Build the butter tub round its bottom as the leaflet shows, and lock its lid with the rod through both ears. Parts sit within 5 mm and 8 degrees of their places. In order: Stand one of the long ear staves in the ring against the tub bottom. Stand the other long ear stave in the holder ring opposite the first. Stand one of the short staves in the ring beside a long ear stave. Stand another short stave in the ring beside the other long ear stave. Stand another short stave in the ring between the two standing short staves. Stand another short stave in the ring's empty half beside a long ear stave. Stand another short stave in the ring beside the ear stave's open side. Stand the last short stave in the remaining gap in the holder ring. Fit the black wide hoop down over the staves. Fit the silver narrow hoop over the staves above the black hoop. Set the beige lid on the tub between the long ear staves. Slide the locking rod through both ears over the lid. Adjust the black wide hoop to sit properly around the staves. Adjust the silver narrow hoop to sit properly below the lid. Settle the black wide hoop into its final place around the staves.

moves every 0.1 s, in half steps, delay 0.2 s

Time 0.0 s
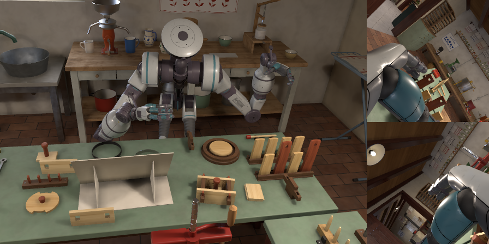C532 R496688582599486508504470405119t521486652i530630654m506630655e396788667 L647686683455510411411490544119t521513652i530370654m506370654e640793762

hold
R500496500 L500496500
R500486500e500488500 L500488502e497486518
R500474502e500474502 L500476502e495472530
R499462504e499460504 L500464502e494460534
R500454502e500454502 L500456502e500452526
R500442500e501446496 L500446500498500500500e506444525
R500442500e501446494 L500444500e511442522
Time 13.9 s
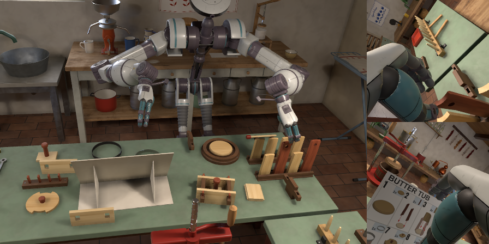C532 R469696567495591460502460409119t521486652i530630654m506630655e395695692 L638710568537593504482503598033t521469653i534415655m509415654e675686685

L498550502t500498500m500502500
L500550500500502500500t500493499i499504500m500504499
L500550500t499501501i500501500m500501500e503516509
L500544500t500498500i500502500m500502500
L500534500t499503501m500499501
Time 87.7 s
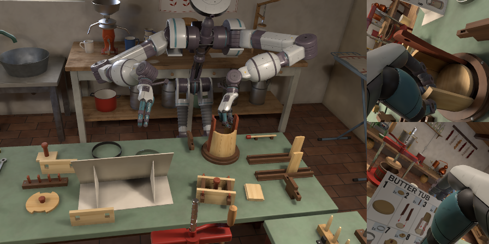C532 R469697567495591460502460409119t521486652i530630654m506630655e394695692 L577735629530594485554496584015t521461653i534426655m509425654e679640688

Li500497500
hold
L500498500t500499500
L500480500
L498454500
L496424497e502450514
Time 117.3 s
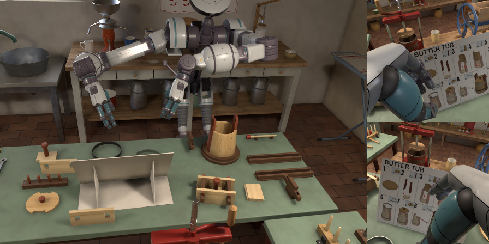C532 R431694572542591507517499401119t521486652i530630654m506630654e388685699 L490694583459591494484499599027t521466653i533418655m509419654e616635656

Lt501539497i490464495m499516452
Lt501527496i493477495m501507466
Lt500514497i495491497
Lm501502492
Lm500500495
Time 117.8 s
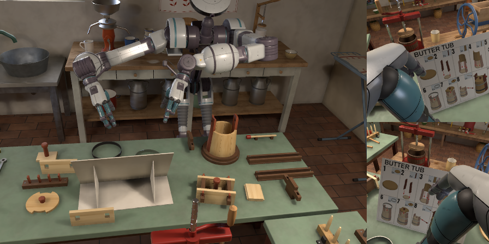C532 R431694572542591507517499401119t521486652i530630654m506630654e388685699 L490694583459591494483499599080t522511653i523375654m508445599e616635656

hold
hold
Ri498500500m500484500
Ri495500500m500453488
Ri493500499m502431461
Ri494500499m503443442
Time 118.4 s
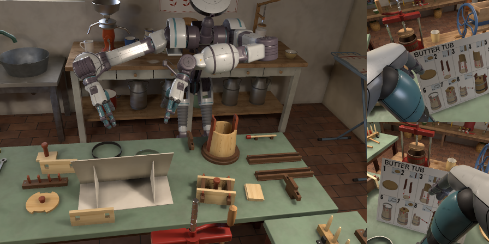C532 R431694572542591507517499401119t521486652i529630654m506622655e388685699 L490694583459591494484499599085t521514652i522371653m508446593e616635656

Rm503470452
hold
Rm500498492
Rm500500497
hold
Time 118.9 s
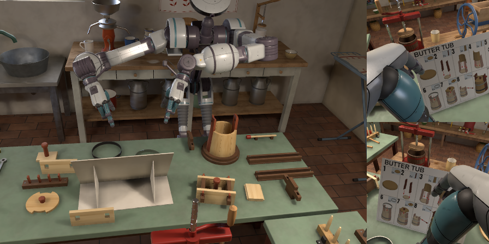C532 R431694572542591507517499401086t522486652i522629653m509554596e388685699 L490694583459591494484499599085t521514652i522371653m508446593e616635656

hold
B500500493
B500500478
B500500459
B500500443
B500500435
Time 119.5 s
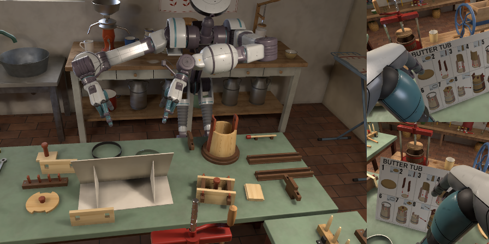C532 R424694575542591505514500401086t522486652i522629653m509554593e384685707 L484694584458591495487499599085t521514652i522371653m508446593e610635652

B500500435
B500500444
B500500459
B500500479
L504500496500500502500
